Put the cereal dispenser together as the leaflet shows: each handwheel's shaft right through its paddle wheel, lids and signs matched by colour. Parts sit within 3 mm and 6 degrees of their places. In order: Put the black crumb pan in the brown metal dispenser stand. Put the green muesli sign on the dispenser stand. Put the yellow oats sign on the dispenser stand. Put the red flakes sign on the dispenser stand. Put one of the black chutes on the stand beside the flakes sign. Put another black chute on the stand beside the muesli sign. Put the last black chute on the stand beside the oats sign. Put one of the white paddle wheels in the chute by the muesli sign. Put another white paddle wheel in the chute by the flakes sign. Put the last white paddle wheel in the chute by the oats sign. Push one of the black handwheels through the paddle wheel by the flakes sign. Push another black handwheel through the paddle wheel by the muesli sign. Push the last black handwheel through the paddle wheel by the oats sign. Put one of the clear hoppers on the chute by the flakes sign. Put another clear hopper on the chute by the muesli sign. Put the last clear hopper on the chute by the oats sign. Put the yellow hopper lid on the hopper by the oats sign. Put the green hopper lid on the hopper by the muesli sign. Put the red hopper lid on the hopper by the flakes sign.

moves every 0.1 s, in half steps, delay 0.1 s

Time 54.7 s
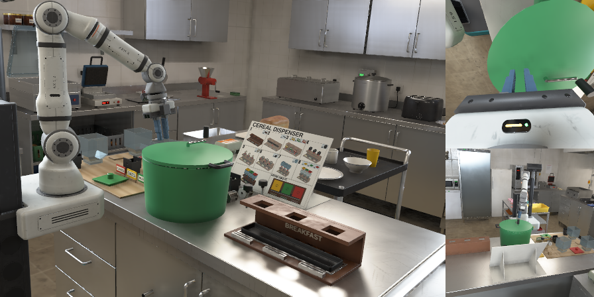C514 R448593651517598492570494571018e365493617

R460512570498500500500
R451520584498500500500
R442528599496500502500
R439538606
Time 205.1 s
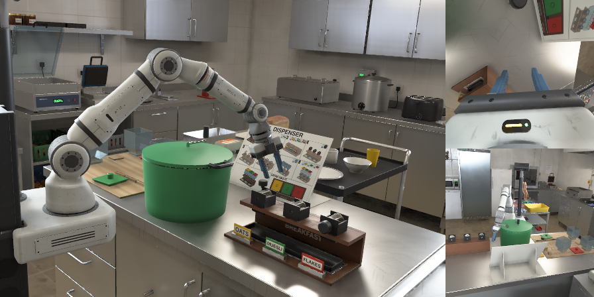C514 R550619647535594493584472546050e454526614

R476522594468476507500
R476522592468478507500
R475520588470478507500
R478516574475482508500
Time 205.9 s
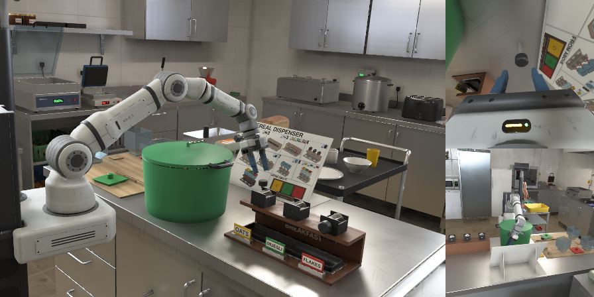C514 R543625674530591471572498570050e456544636

R501512510498496500500
R502514504498498500500
R502510500
hold
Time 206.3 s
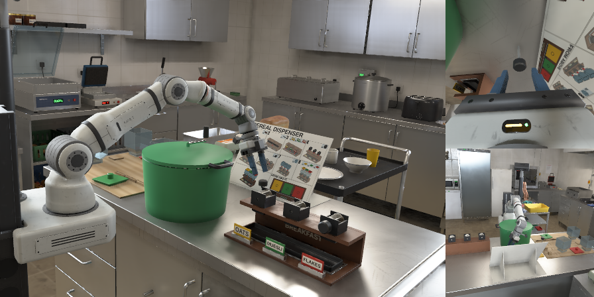C514 R543628676531590470570500571050e456547638

hold
R500500498
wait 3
R505516494500500502500
R511532489
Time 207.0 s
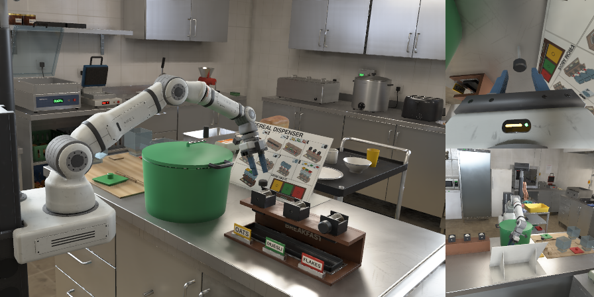C514 R543629676531590470570500571050e457547638

R515542485500500502500
R513536487
R509532487
R509528489
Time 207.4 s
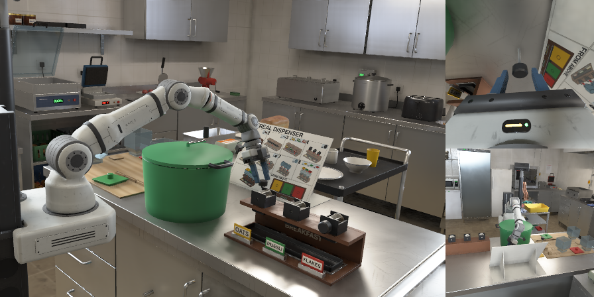C514 R546636673530591470570501571050e459551638

R505518494
R502508498
hold
R500498500500500500460
R500498500500500500460
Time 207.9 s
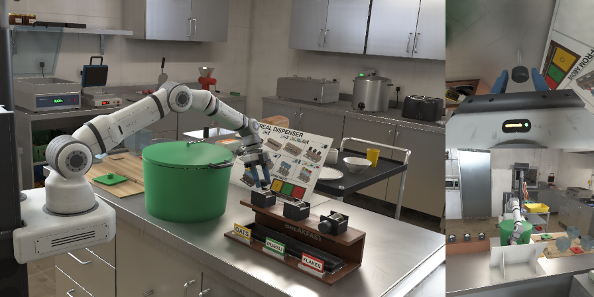C514 R547639672530591470570500571050e460553638

R500500500500500500460
R500500500500500500460
R500500500500500500461
hold
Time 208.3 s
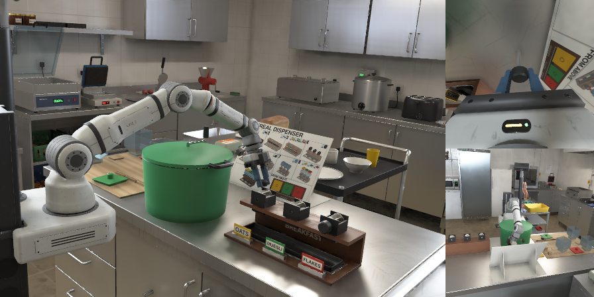C514 R547639673530591470570501571035e461553638

hold
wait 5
R500486496502500500500
R499474492504502500500
R499470484508504499500
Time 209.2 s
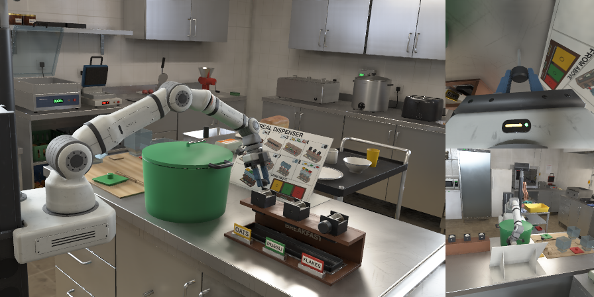C514 R547637672530591471571499571034e460551637

R496476472512508497500
R496474454520514494500
R495468438528520494500
R494462426532522493500
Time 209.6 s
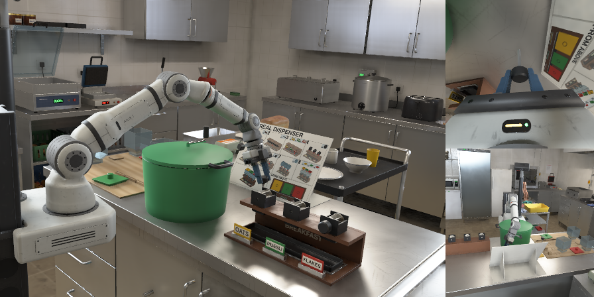C514 R546632664531593480576489563034e458539629

R494462424534524493500
R494462426534524493500
R494462426534524495500
R496460424532524497500
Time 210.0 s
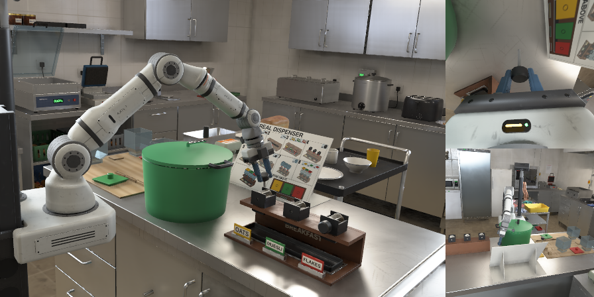C514 R545624649533594496584472546034e453524615

R496460424532524497500
R496460424532524499500
R494462424534526499500
R496464424534524499500
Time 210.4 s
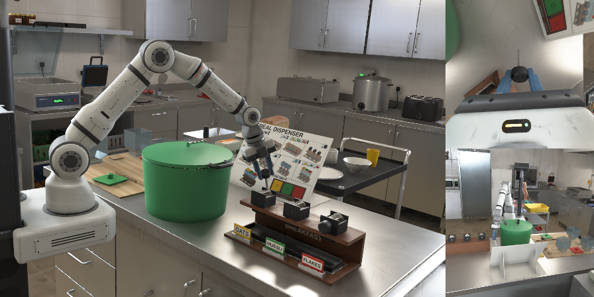C514 R544617634535593512590463523034e447515602

R495468422534524499500
R493472420534524499500
R493476416534524499500
R493480416534522499500
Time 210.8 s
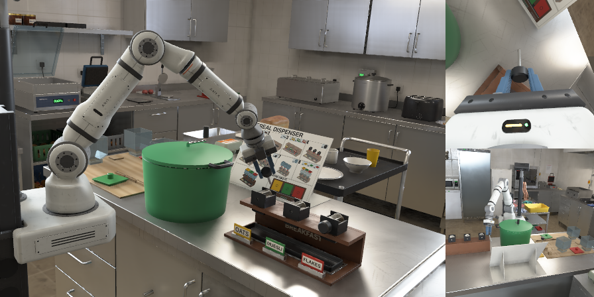C514 R542611618540588528591459498034e442510590

R493484414534522499500
R493490414536522499500
R491492414536520499500
R491496416534518497500
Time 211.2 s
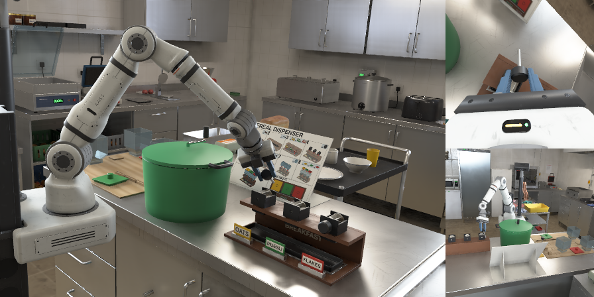C514 R541608601546578542589461475034e440508580

R493500422530518497500
R495502436526514498500
R496504450520510498500
R496504448522510498500
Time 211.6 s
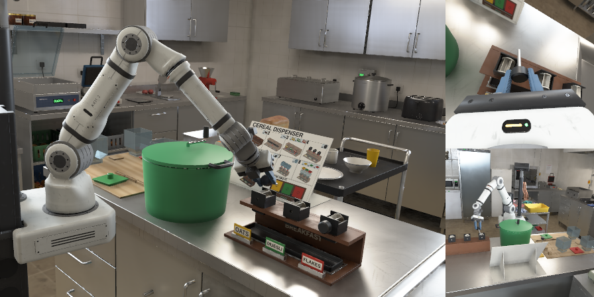C514 R540608589551570550585465461034e440508573

R493506436526514498500
R491512420532516499500
R493516412536516499500
R496522412538516501500
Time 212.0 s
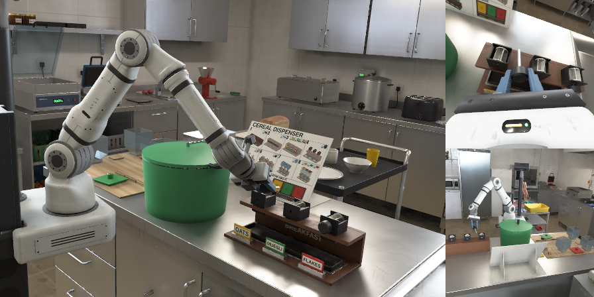C514 R538610573558557558580474446034e443512562

R499530414538516503500
R500540428533514505500
R505548445527512506500
R509548465519510508500
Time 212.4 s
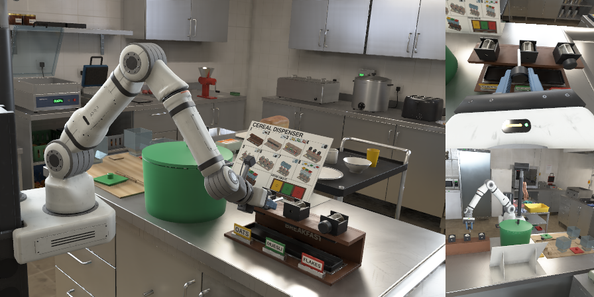C514 R538618558562544564575490434034e449521549

R512542479515510509500
R513530491508508505500
R514518501504504502500
R512508505502502502500
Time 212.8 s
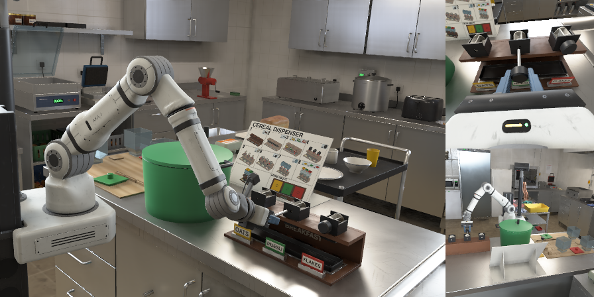C514 R541624555564542564571498430034e454527545

R508502505
R502500504500500500500
hold
hold
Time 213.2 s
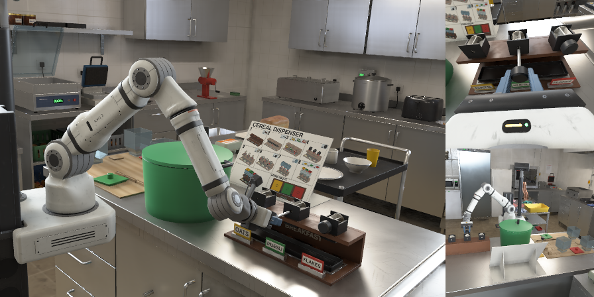C514 R542625556564542564571499430034e454528546

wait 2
R504500504500498500500
R509500507
R511500509500498500500
R511500509
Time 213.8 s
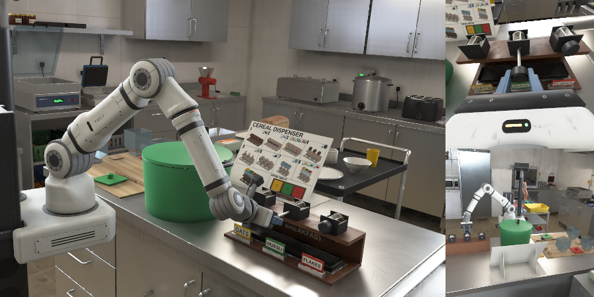C514 R543625557563542565572499431034e455528546

R511500511
R513500513
R518500521
R524500524
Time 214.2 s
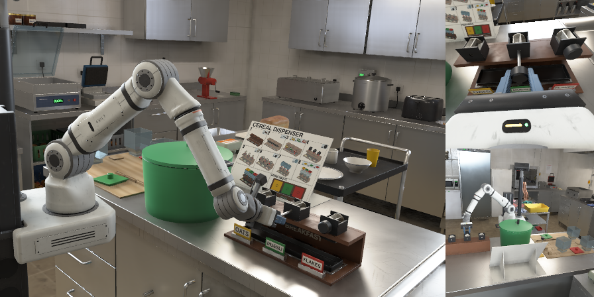C514 R546625559563542565572499431034e456529547

R529500530
R528498528
R524498526
R520500522
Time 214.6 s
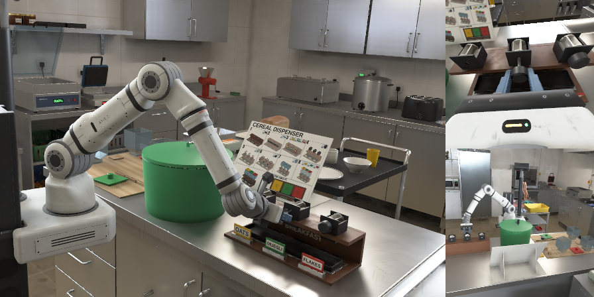C514 R552625566563542565572499431034e459530551

R518500519
R515500515
R511498511
R506500505
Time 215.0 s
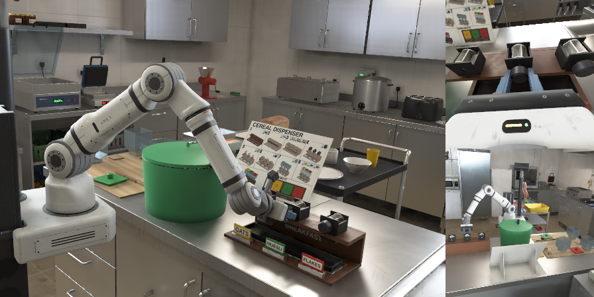C514 R555625569563542565572499431034e461531553

hold
R500500500
hold
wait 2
R500500500500500500515
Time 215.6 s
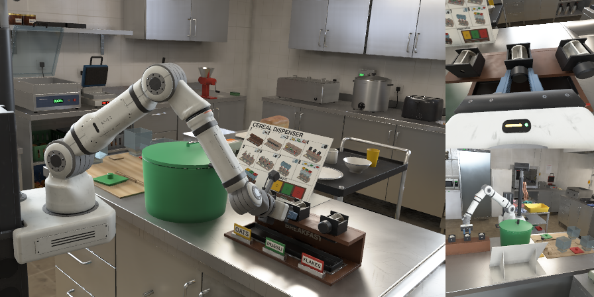C514 R555625569563542565572499431034e461531553

R500500500500500500511
hold
hold
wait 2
R485488485
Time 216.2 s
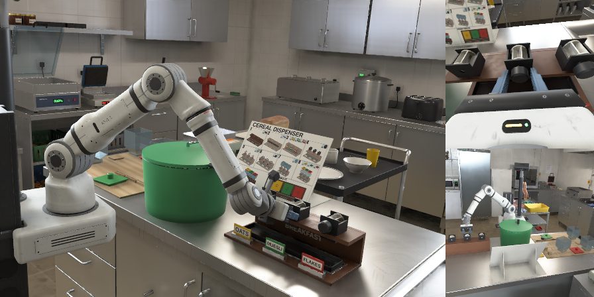C514 R555625569563542565572499431045e461531553

R470478472
R457470472496498500500
R453468490490496501500
R443462519480494504500
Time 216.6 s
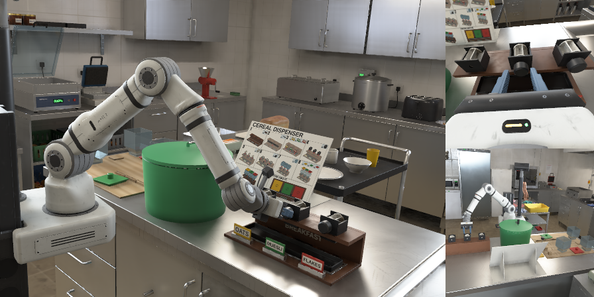C514 R549621565563543565573498431045e457528552

R431452544470490505500
R417442565462486505500
R410438576456482506500
R407438582455480508500
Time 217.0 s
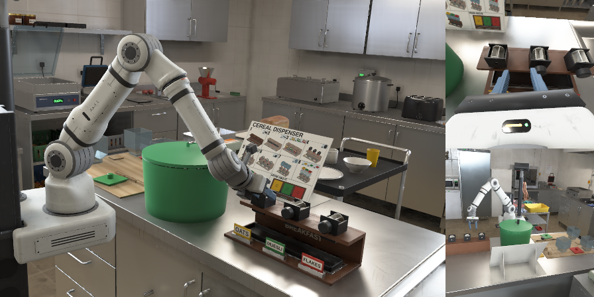C514 R533610576556560557578484440045e438509564

R405440584455480508505
R407444588457478508500
R410448592458478508500
R416456594462478507500
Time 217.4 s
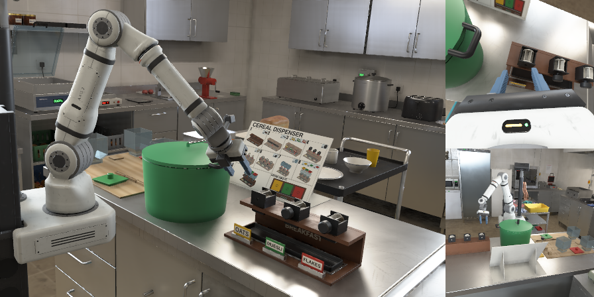C514 R514599594545578543587473458050e415497578

R423464591464480507500
R439474580470484507500
R451482566478488504500
R464488549484490503500
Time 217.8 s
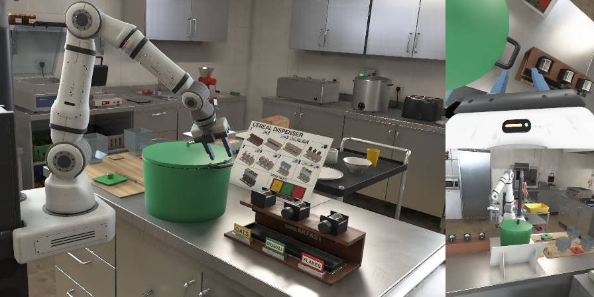C514 R502594609538587531591470473050e402494583

R470492543488492503500
R466492551486490503500
R454490570480488504500
R440488591474484504500
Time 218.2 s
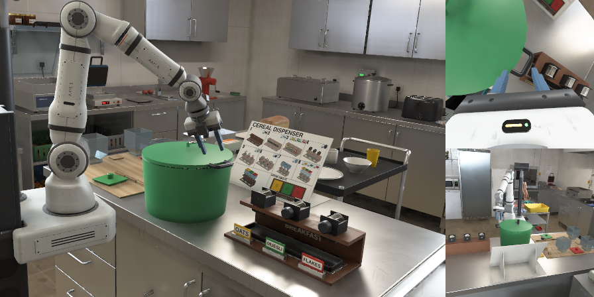C514 R493592620534591522594469484050e396493584

R429486606470482507500
R427488613468482507500
R429490610468482507500
R436494598472484506500
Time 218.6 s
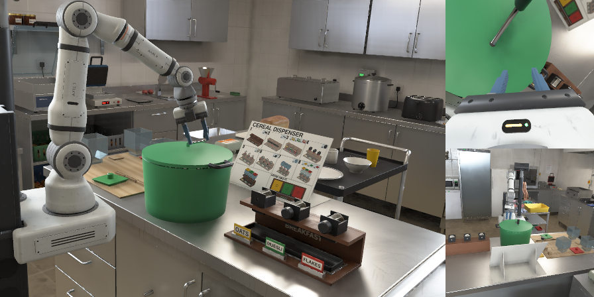C514 R479589642529596505596471502050e396494588

R447494581478486506500
R461496560484490505500
R470498549488492505500
R468502551488492505500
